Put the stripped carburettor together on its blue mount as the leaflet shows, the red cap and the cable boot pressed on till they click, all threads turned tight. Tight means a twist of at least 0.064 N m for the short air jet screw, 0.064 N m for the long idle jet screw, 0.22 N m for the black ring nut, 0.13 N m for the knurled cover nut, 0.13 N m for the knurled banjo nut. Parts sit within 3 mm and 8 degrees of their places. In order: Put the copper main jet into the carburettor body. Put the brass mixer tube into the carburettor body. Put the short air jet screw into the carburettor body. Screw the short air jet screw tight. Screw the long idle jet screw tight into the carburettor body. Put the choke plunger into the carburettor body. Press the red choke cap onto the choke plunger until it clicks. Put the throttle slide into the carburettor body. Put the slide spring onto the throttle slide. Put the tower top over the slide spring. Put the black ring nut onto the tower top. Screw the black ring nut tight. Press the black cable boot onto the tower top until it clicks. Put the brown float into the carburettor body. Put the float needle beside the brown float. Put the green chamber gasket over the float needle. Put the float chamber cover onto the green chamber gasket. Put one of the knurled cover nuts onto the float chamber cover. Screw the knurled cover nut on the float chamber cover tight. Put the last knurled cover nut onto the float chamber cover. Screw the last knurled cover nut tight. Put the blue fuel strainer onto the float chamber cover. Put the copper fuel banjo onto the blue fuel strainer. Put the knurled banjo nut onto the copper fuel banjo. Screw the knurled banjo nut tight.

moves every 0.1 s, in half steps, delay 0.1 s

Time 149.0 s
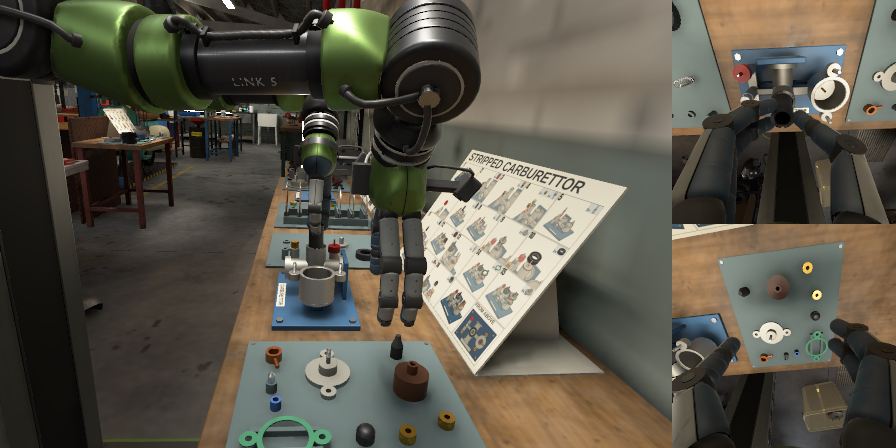C517 R516549348500600500506500400099t500441645i512557647m488557647e432488346 L494551412501600500495500400017t500518645i512484647m488483646e413489458

L498498500
hold
L498500500
L498510500
L498520502
L498528502
L498528502t500493498i500505499m500505499
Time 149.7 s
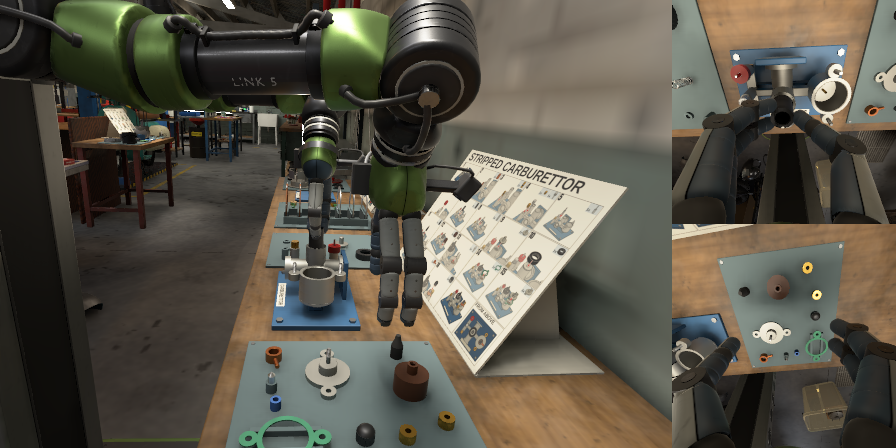C517 R516549348500600500506500400099t500441645i512557647m488557647e432488346 L494554412501600500495500400017t500518645i512484647m488483646e413489458

L498520500t500498499i500502499m500502499
Lt500501500i500499500m500499500
Lt500502500i500498500m500498500
Lt500503500i500497500m500497500
Lt500503500i500497500m500497500
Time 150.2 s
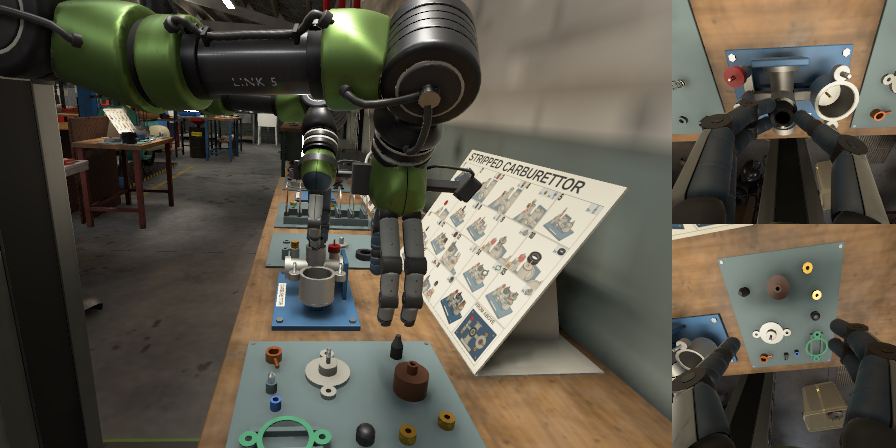C517 R516549348500600500506500400099t500441645i512557647m488557647e432488346 L494557412501600500495500400022t500520645i512482647m488481647e413489457

Li500497500m500498500
hold
Lt500501500
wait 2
L501490522
L506484546500498500500
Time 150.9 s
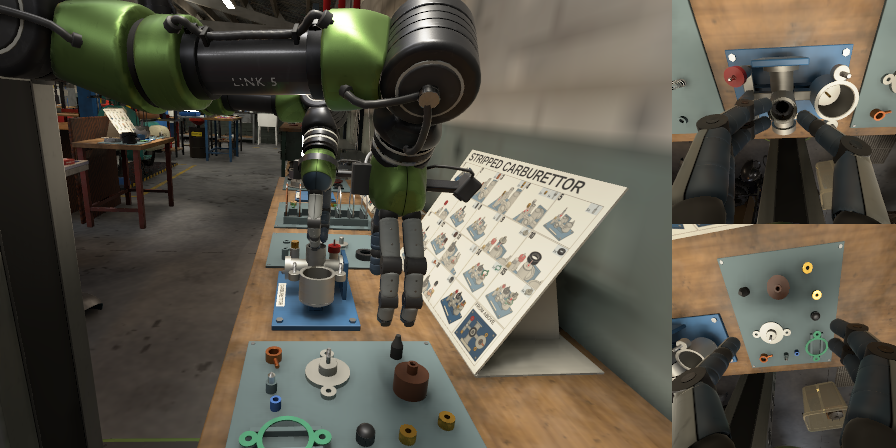C517 R516549348500600500506500400099t500441645i512557647m488557647e432488346 L494557412501600500495500400027t500523646i512478647m488478647e413489458

L510488583
L514502611500496500500t500496500i500504500m500504500
L515512633t500494498i500505498m500505498
L517518641500496502500t500497500i500503500m500503500
L515522639t500494498i500505498m500504499
